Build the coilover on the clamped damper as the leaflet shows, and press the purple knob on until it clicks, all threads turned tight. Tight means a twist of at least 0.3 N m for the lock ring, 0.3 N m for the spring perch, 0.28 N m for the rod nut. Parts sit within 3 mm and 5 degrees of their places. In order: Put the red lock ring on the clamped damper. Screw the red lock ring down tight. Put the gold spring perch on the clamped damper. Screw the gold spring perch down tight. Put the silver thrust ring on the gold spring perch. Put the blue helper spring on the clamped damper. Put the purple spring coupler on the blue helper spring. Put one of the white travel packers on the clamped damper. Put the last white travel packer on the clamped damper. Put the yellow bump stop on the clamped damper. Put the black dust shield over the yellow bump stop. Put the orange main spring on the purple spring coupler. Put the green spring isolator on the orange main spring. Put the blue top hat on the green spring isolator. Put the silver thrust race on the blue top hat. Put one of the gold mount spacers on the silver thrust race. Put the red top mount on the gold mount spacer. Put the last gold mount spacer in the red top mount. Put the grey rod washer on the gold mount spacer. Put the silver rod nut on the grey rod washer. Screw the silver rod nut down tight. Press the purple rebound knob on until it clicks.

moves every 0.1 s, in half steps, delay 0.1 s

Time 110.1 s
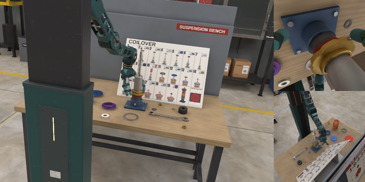C523 R512660617536587466562450440112t500436653i556532653m444532653e475574572

R498500496500482500500
R493500489500460500500
R490500483500432500500
R488500475498410500500
R493500471498400500500
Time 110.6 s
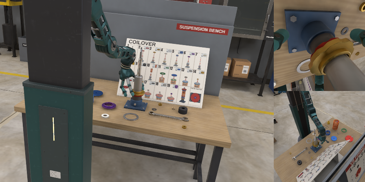C523 R512660615544587478577450460112t500436653i556532653m444532653e471580565

R497502470500398500500
R503502470500398500500
R509502473498398500500
R514500475498398498500
R518500478500398498500
